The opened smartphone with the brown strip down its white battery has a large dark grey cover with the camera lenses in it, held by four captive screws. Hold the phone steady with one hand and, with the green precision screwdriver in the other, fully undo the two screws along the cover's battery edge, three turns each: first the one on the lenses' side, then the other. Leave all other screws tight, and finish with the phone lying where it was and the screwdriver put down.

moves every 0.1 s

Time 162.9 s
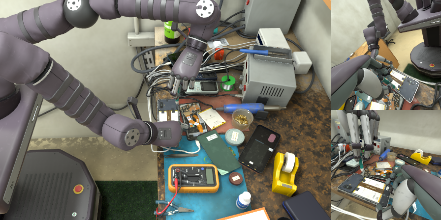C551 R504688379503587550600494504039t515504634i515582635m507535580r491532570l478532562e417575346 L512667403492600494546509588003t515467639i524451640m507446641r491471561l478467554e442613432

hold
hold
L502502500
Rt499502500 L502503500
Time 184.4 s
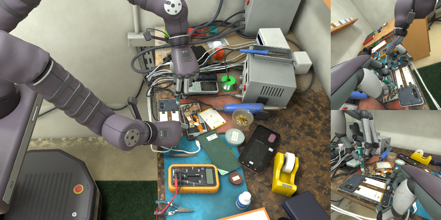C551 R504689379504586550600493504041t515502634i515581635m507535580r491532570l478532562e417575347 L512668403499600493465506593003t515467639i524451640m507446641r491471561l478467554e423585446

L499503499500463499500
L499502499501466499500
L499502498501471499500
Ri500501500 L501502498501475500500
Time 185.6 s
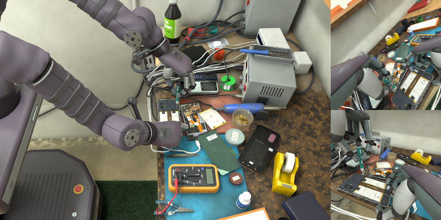C551 R504689379504587550600494504041t515502634i515582634m507535580r491532570l478532562e417575347 L511668403506600495405507531003t515467639i524451640m507446641r491471561l478467554e409566421

L501503498501486500500
L501503498501487501500
L501503498501487501500
L501503498501486501500
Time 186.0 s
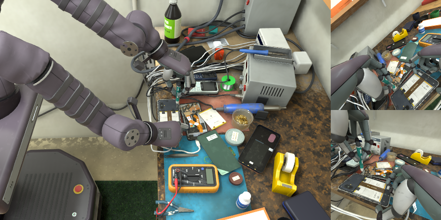C551 R504689379503587550600494504041t515502634i515582634m507535580r491532570l478532562e418575347 L511668403506600496401507515003t515467639i524451640m507446641r491471561l478467554e407566409

Ri499500500 L501503498501486500500
L501503498501486500500
L501503498501486500500
Ri500499500 L501503497501485501500
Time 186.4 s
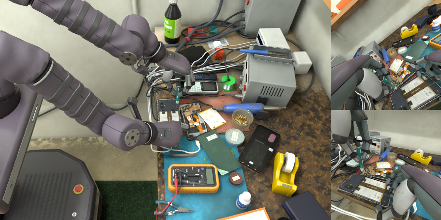C551 R504689379503586550600494504041t515502634i515582634m507535580r491532570l478532562e418575347 L511668403507600498400507496003t515467639i524451640m507446641r491471561l478467554e405568395

L502503497501484501500
L502503496502483501500
L501503496502487500500
L500503497501493500500
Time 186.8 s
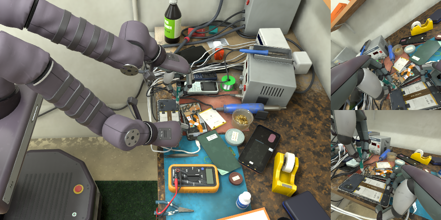C551 R504689379504586550600494504041t515502634i515582635m507535580r491532570l478532562e418575347 L512668403507600500403507477003t515467639i524451640m507446641r491471561l478467554e404573380

hold
hold
hold
Ri500499500 L501498499
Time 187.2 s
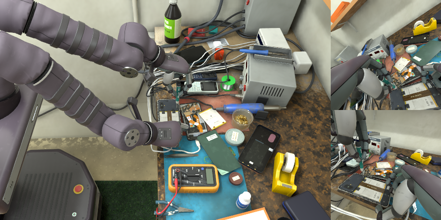C551 R504689379504586550600494504041t515502634i515582635m507535580r491532570l478532562e418575347 L511668403508600500404508474003t515467639i524451640m507446641r491471561l478467554e404574379

L501495498501502501500
L501491499500514501500
L501490499500526501500
L501492502499534500500
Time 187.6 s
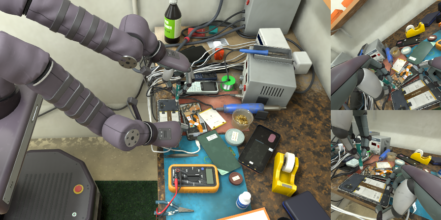C551 R504689379504586550600494504041t515502634i515581635m507535580r491532570l478532562e417575347 L511665403506600499400506494003t515467639i524451640m507446641r491471561l478467554e404569389

L501495501499536500500
L502497501499535500500
L502497501499535500500e508501577
L502498501499536500500
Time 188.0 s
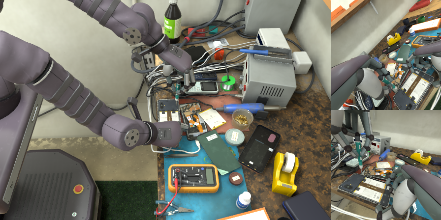C551 R504689379504587550600493504041t515502634i515581634m507535580r491532570l478532562e417575347 L511664403505600496407506536003t515467639i524451640m507446641r491471561l478467554e407565419

L502498500499539500500
L503498501498545500500
L503499501498551500500e527533544
L503500501498558500500
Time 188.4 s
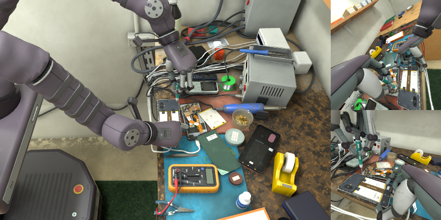C551 R504689379504587550600494504041t515502634i515581634m507535580r491532570l478532562e417575347 L511663403502600494441505581003t515467639i524451640m507446641r491471561l478467554e414573439

L504501500498563501500
L504503500498564501500
L504506501498563502500
L503508501498555502500e546569472
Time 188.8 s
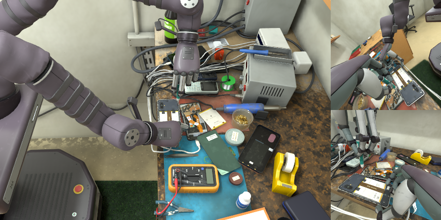C551 R504689379504587550600493504041t515502634i515581634m507535580r491532570l478532562e417575347 L512664403496600494515507599003t515467639i524451640m507446641r491471561l478467554e432594440

L502509500499545502500
Ri500501501 L500508501499530501500
L500506500500516501500
hold
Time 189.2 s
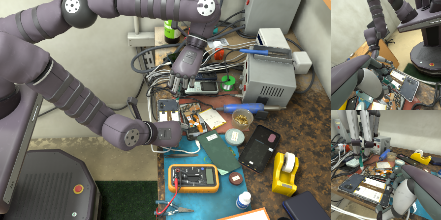C551 R504688379504587550600493504041t515502634i515581635m507535580r491532570l478532562e417575347 L512665403494600494548508588003t515467639i524451640m507446641r491471561l478467554e442611429

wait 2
L502501500
R501503500
Ri500501500
hold
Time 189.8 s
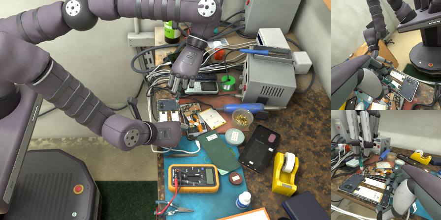C551 R504689379504586550600493504041t515502634i515581635m507535580r491532570l478532562e417575347 L512666403493600495548508587003t515467639i524451640m507446641r491471561l478467554e442612428

hold
Ri500502500 L502504500
L503506500
L503507501
L503506500
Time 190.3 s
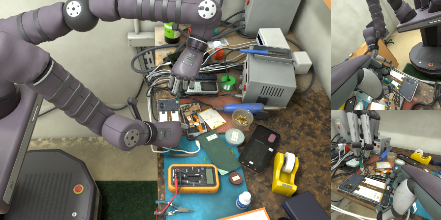C551 R504689379504586550600493504041t515502634i515581634m507535580r491532570l478532562e417575347 L512667404493600495548508587003t515467639i524451640m507446641r491471561l478467554e442613427

L502504500
hold
hold
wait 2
L502503500
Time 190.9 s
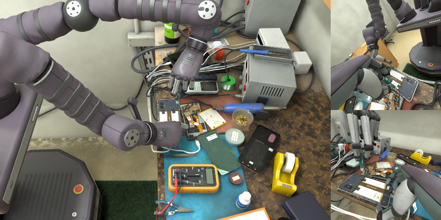C551 R504689379504586550600493504041t515502634i515581634m507535580r491532570l478532562e417575347 L512667404493600495548508587003t515467639i524451640m507446641r491471561l478467554e442613428

L502503500500496500500
L502503500500489500500
L502503501500482500500
L501503501500478500500
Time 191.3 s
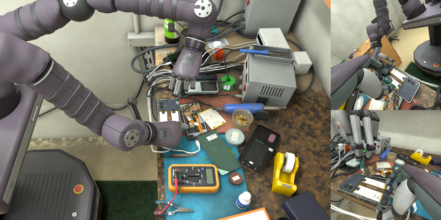C551 R504689379504586550600493504041t515502634i515581634m507535580r491532570l478532562e417575347 L512668403494600494535508593003t515467639i524451640m507446641r491471561l478467554e440608433

L500502501500475500500
L500502501500473500500
L500503501500471500500
L500503500500469500500
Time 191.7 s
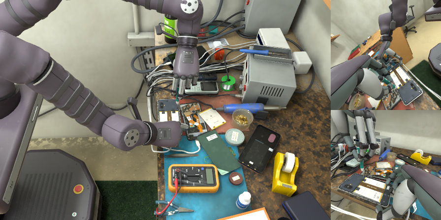C551 R504689379504586550600493504041t515502634i515582634m507535580r491532570l478532562e417575347 L512668403496600493501507600003t515467639i524451640m507446641r491471561l478467554e432597442

L499503500500466499500
L499502500500464499500
Ri499501501 L499502500500463499500
L500502499500462500500
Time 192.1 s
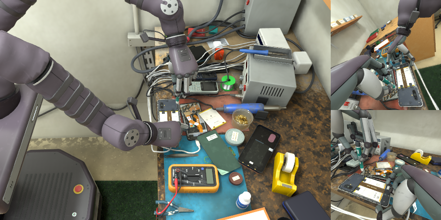C551 R504689379504586550600493504041t515502634i515582634m507535580r491532570l478532562e417575347 L511668404500600492458507590003t515467639i524451640m507446641r491471561l478467554e422584445

L501503498501464500500
L500503498501467499500
L500502498501472499500
R501503500 L500502499500475499500
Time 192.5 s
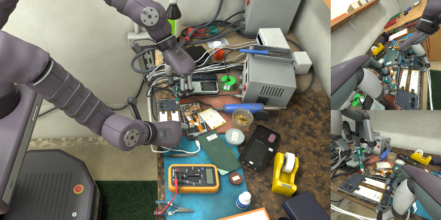C551 R504689379504586550600493504041t515502634i515581635m507535580r491532570l478532562e417575347 L511668403504600493425507566003t515467639i524451640m507446641r491471561l478467554e414573440

L501503499500478500500
L501503498501481500500
Ri500501500 L501503498501483500500
L501503497501485500500
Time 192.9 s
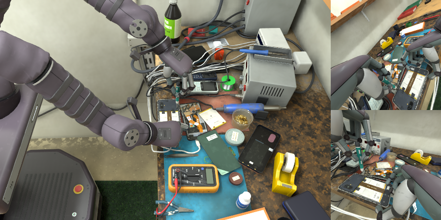C551 R504689379504586550600493504041t515502634i515581635m507535580r491532570l478532562e417575347 L511668403506600494411508546003t515467639i524451640m507446641r491471561l478467554e411568431

L501503498501485500500
L501503498501486500500
L501503498501486500500
L501503498501487500500
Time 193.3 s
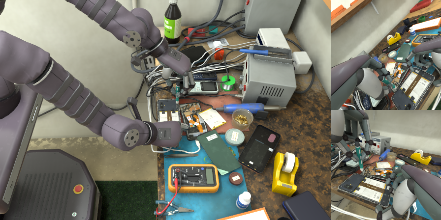C551 R504689379504586550600493504041t515502634i515581634m507535580r491532570l478532562e418575347 L511668403507600495405508529003t515467639i524451640m507446641r491471561l478467554e408566421

L502503497501487501500
L502503497501487501500
L502503497501486501500
L501503497501486500500
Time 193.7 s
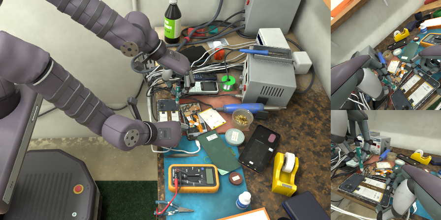C551 R504689379504586550600493504041t515502634i515582634m507535580r491532570l478532562e418575347 L511668403507600496401508512003t515467639i524451640m507446641r491471561l478467554e407566408

L501503497501486500500
L501503497501486500500
L501503497501486501500
Ri500501501 L501503497501486501500
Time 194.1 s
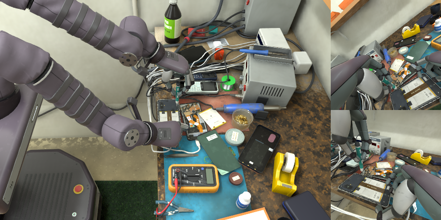C551 R504689379504586550600493504041t515502634i515582634m507535580r491532570l478532562e418575347 L511668403508600498401508493003t515467639i524451640m507446641r491471561l478467554e405568394

L502503497501485501500
L501503497501484500500
L501503497501487500500
hold
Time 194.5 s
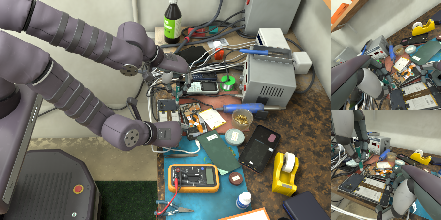C551 R504689379504586550600493504041t515502634i515581635m507535580r491532570l478532562e418575347 L511668403509600499403509475003t515467639i524451640m507446641r491471561l478467554e403573380

L502503497501497501500
L502503497
hold
hold
